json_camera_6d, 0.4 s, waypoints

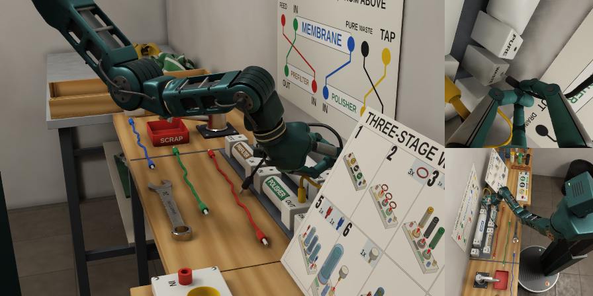R 220 28 1123, 85 27 44, 39 -90 -20, 9, tips 0 18 127, 9 5 150, -9 5 151. Base. Camera 538, -3 -94 -34
{"arm": {"position": [0.220, 0.028, 1.123], "rotation": [-0.344, -0.341, 0.875, 0.391, -0.899, -0.196], "gripper": 0.009, "thumb": [0.000, 0.018, 0.127], "index": [0.009, 0.005, 0.150], "middle": [-0.009, 0.005, 0.151]}, "base": [0.000, 0.000, 0.000]}

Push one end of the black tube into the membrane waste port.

{"arm": {"position": [0.219, 0.033, 1.121], "rotation": [-0.344, -0.341, 0.875, 0.394, -0.898, -0.196], "gripper": 0.006, "thumb": [0.000, 0.018, 0.127], "index": [-0.007, -0.004, 0.140], "middle": [0.007, -0.004, 0.140]}, "base": [0.000, 0.000, 0.000]}
